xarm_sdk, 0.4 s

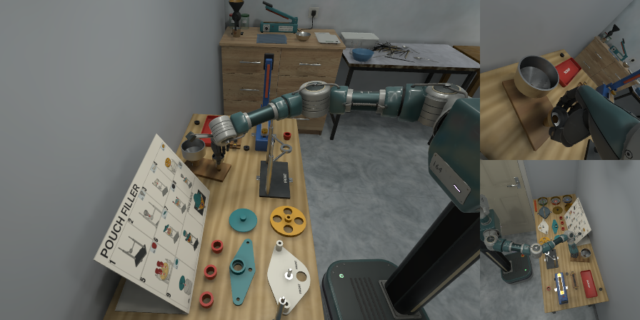R 701 -316 85, 0 -1 -100, 15 -99 1, 41, tips 15 19 124, 21 75 126, 3 75 125, -12 69 122, -28 71 109. Base. Camera 639 461 734, -3 -76 -65, -100 3 0
arm.set_servo_cartesian([700.7, -315.6, 85.0, 179.4, 0.2, 8.4])
arm.set_gripper_position(359)
arm.move_thumb(15.4, 19.1, 124.1)
arm.move_index(21.1, 74.7, 125.5)
arm.move_middle(3.3, 74.6, 125.2)
arm.move_ring(-12.4, 68.7, 121.7)
arm.move_little(-27.5, 70.6, 109.4)
base.move(0.0, 0.0, 0.0)

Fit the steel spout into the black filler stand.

arm.set_servo_cartesian([684.4, -312.9, 187.5, 179.5, 0.1, 11.3])
arm.set_gripper_position(228)
arm.move_thumb(17.1, 40.0, 119.5)
arm.move_index(20.5, 59.4, 122.6)
arm.move_middle(3.9, 67.0, 123.1)
arm.move_ring(-12.5, 68.2, 121.7)
arm.move_little(-27.4, 70.5, 109.4)
